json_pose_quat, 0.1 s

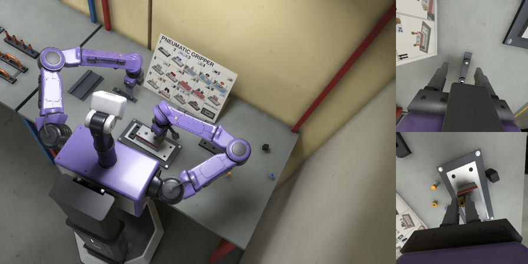R 337 -78 118, 0 0 -100, -96 27 0, 19. L 519 160 84, 0 0 -100, -100 10 0, 65. Base. Camera -320 -342 1547, 46 8 -88, 40 -91 13
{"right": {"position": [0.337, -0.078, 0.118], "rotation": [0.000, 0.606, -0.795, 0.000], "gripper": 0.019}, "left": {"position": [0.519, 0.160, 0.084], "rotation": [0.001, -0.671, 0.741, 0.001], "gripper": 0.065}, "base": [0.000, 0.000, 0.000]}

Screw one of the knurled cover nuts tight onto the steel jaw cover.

{"right": {"rotation": [0.001, 0.686, -0.728, 0.000], "gripper": 0.034}, "left": {"position": [0.520, 0.160, 0.084]}}
